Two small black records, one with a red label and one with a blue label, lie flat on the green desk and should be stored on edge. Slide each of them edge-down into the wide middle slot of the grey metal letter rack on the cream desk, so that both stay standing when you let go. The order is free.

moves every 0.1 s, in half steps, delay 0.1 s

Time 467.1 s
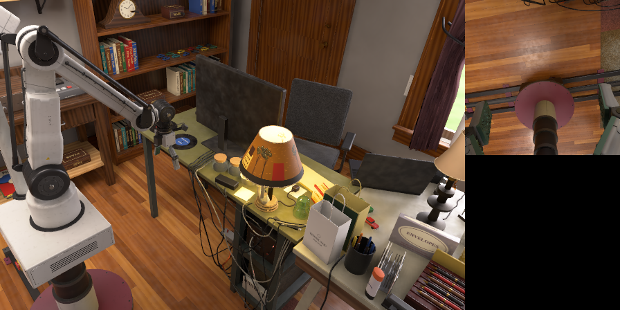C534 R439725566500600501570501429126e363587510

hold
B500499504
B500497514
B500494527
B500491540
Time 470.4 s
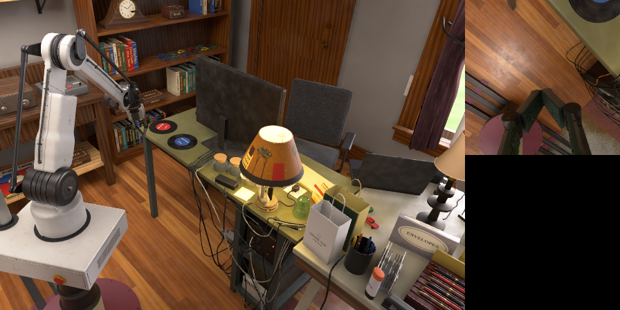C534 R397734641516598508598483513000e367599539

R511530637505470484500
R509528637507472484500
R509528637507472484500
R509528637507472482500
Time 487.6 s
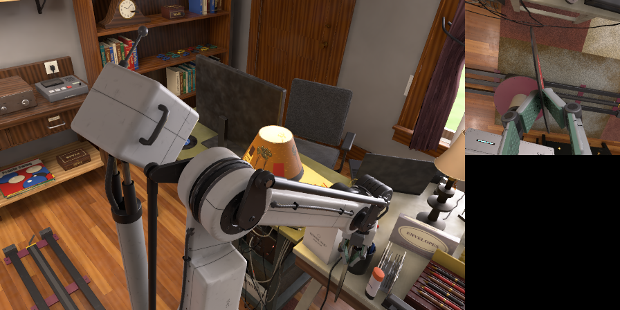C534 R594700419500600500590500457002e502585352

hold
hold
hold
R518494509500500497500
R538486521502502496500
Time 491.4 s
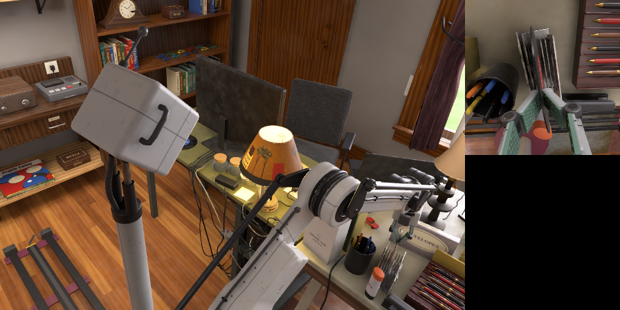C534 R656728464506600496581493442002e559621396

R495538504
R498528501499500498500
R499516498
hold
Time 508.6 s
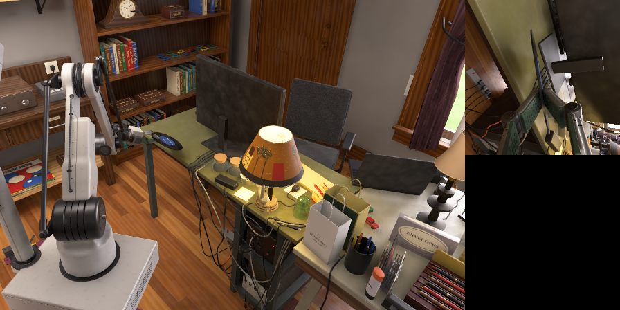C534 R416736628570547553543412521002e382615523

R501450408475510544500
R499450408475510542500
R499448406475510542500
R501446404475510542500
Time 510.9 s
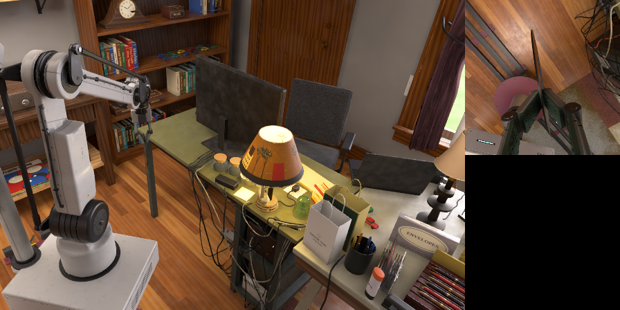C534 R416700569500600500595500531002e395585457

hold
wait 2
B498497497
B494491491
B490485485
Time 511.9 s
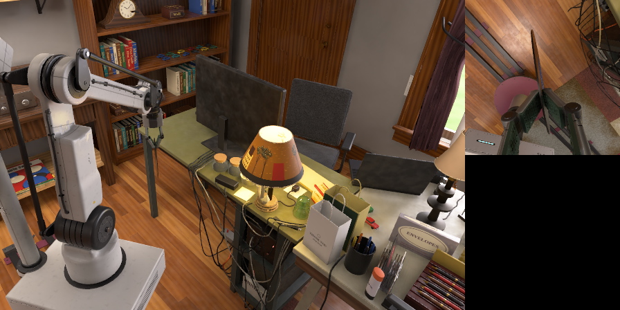C534 R432701559500600500597500525002e404585449

B475456459
B474451455
B473446452
B474441449
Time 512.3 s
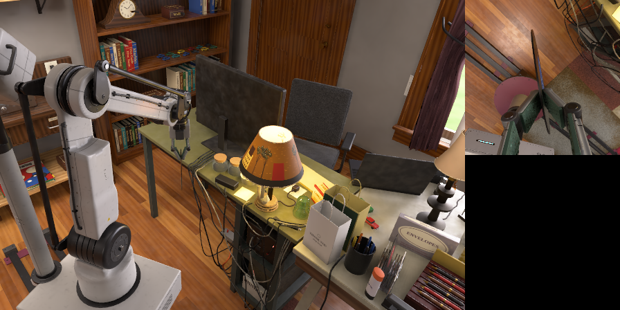C534 R463701538500600500599500512002e421585433

B475437447
B477434445
B480433444
B482432444
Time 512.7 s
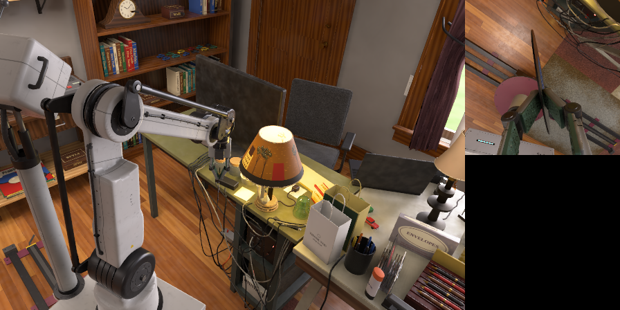C534 R503700508500600500600500496002e444585411

B485432445
B488433446
B492435448
B495439451
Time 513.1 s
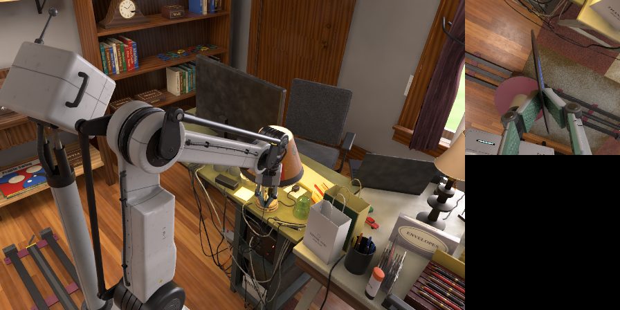C534 R542701473500600500598500479002e468585387

B497444454
B500449458
B501454462
B502460467
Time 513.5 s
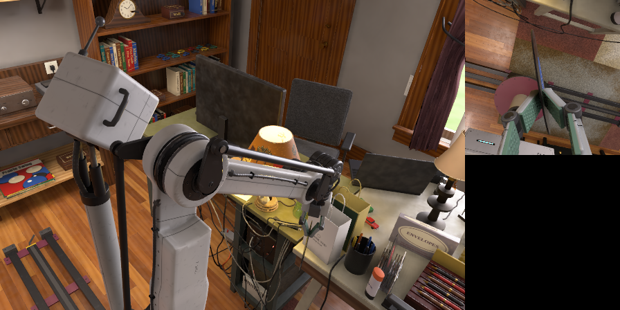C534 R573701442500600500594500466002e488585367

B503467472
B503473478
B503480484
B502488490
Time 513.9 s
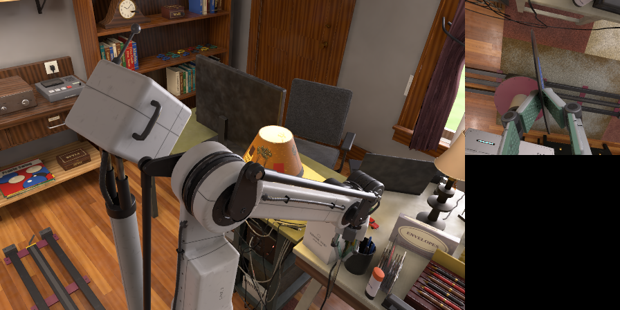C534 R591701422500600500591500457002e499585355

B500495495
hold
hold
hold
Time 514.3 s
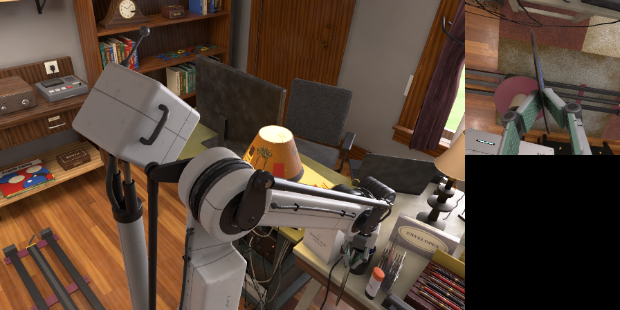C534 R595700417500600500590500456002e502585352

hold
R516492507499502498500
R536482515
R562470527497504497500
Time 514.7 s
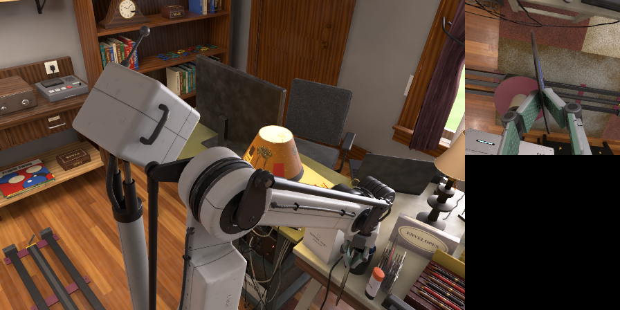C534 R595700418501600500590499456002e502585353

R583460537499506496500
R599452547499506496500
R607450554500508497500
R612450555499508496500
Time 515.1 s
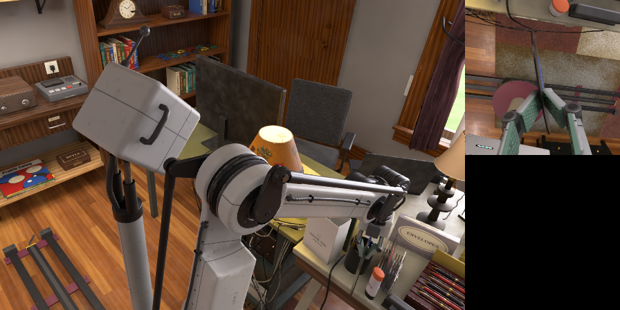C534 R607694423502600499588498453002e509587357

R615452553499508496500
R619456552496508493500
R620460550495508491500
R622468555494508490500
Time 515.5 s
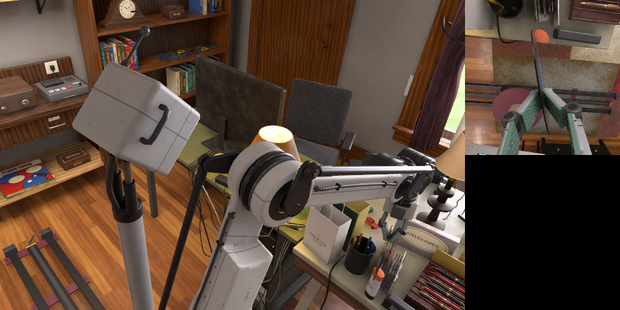C534 R626686432504600498586496449002e522590366

R621474558493506488500
R616486567495506488500
R608498576499506493500
R588516586503508500500
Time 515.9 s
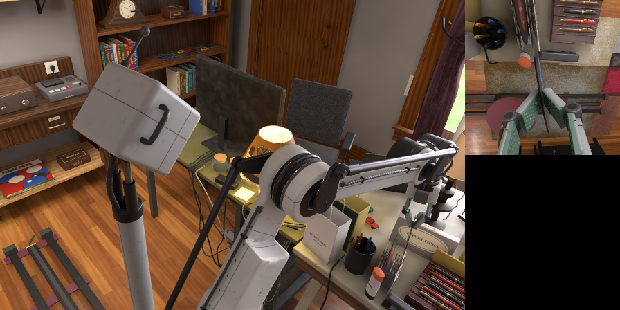C534 R646682441509599493583489446002e536597375

R566528588506508508500
R541532577509506511500
R523526559509504511500
R511516535508502509500
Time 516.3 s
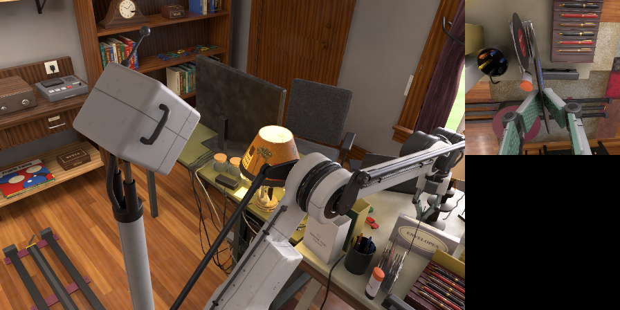C534 R658685455506600495581492442002e550609386

hold
hold
hold
hold
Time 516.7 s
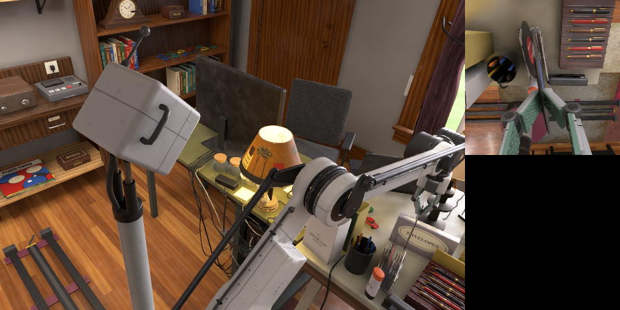C534 R660687459502600498581497441002e554612388

hold
R498500501
hold
R497500503
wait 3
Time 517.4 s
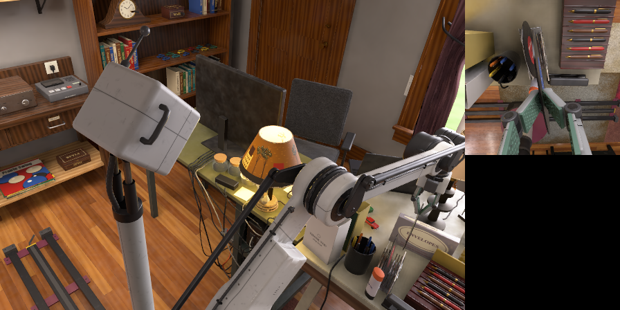C534 R660687459502600498581498441002e554612388

hold
R500518503
R499542508
R497574515
R495598519
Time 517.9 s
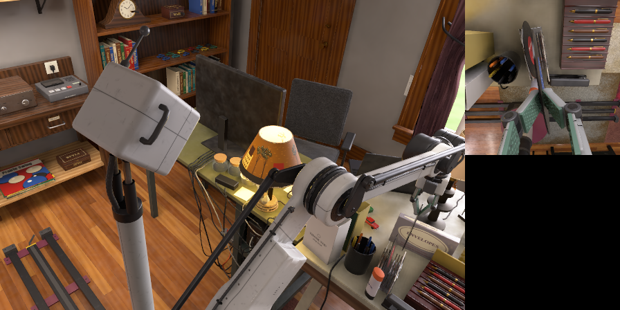C534 R660689460502600498581498441002e554612389

R495610519
R494610518
R497598513500502500500
R498586507
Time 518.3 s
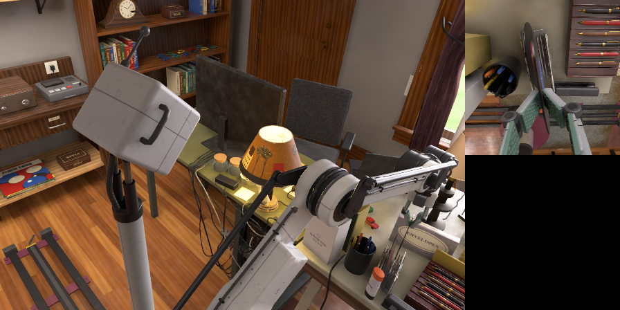C534 R659706463502600498581497441002e556616392

R501580502501500502500
R503578497503500503500
R506578495504500505500
R508574494
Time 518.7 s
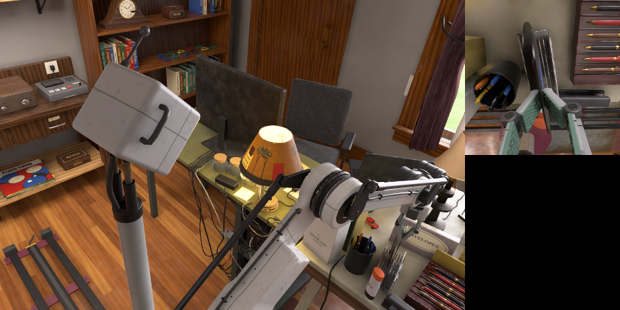C534 R659720464501600499581498441002e560620394

R506564495503500503500
R505554496
R503540497501500502500
R502530499
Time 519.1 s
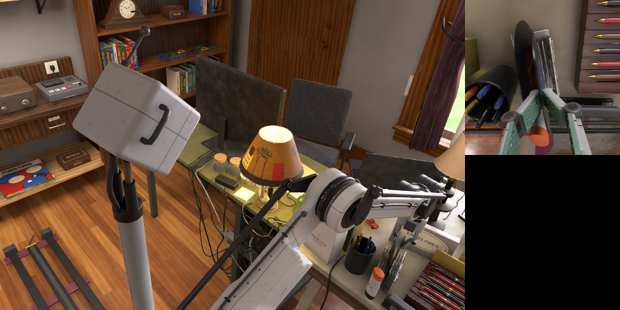C534 R660731463500600501581501441002e563624395

R501518502
hold
hold
R500504500
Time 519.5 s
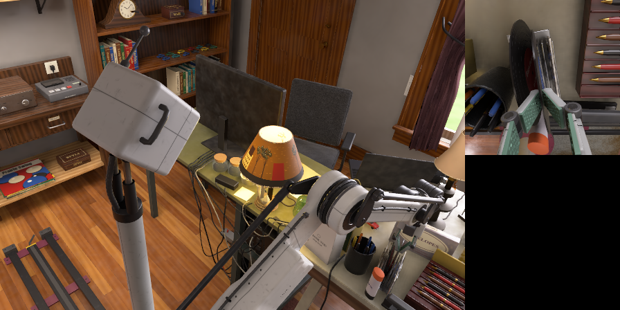C534 R660735463499600501581501441002e564626396

hold
hold
R500504500500500500510
R500504500500500500503
R500492500
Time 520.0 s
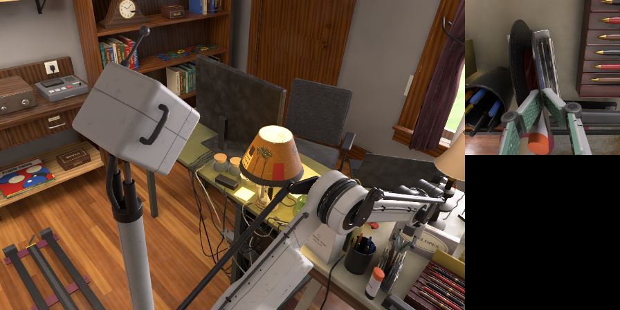C534 R660735463499600501581501441004e564626396

R500470500
R500446500500500500540
R500424497500500500540
R489404491500500500540
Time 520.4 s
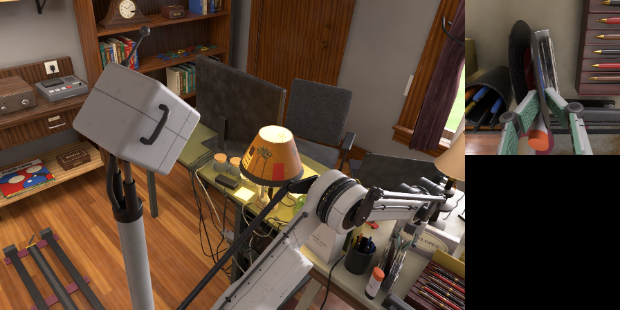C534 R660731463499600501581501441011e564624395

R472390476500500500540
R453384466500500500540
R444388458500500500540
R447404461500500500540
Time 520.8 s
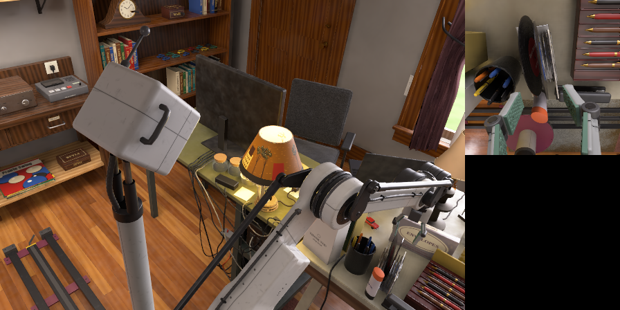C534 R657715460499600501581501441063e557616391

R456426469500500500540
R471450480500500500534
hold
hold
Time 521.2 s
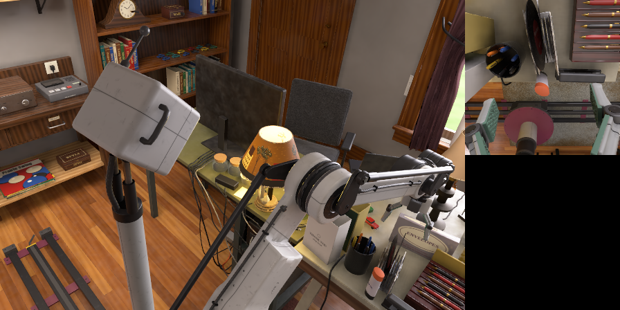C534 R649701454499600501581501441120e548607384

hold
hold
hold
R500500500
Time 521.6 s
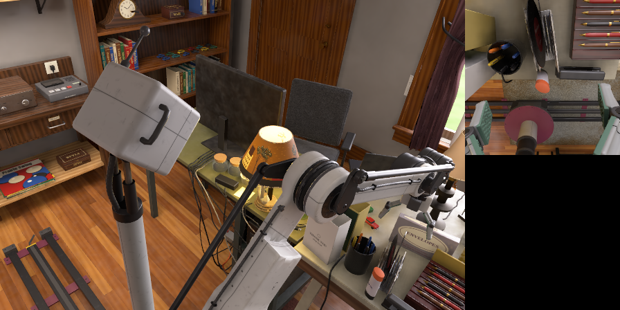C534 R648700454499600501581501441126e547606384

hold
hold
hold
R501500502500500500460
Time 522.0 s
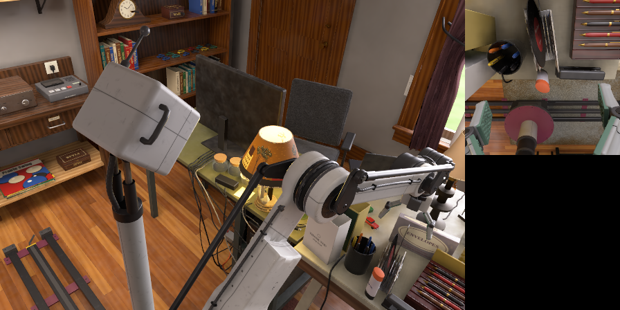C534 R648700454499600501581501441126e547606384

R512508514500500500460
R527518529500500500460
R548532554500500500460
R564544574500500500460
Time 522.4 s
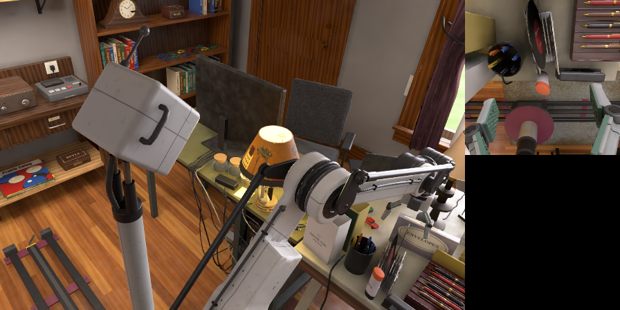C534 R650701456499600501581501441106e549607385

R576554588500500500460
R581560594500500500460
R585560596500500500466
R581562594
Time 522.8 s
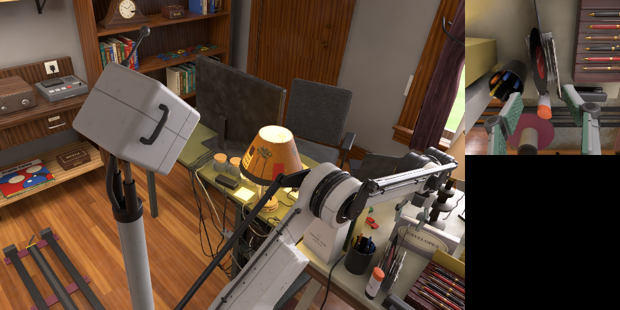C534 R661708469499600500581501441049e560622395

R566574575
R544582552
R524582529
R512574514
